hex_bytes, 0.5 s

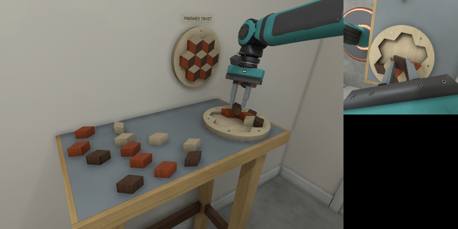R 234 260 639, -15 97 -22, -83 0 55, 29. Camera 342, 1 44 90, 100 -2 0

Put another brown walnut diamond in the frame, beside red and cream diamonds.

7DF7B78038147EB797CAD
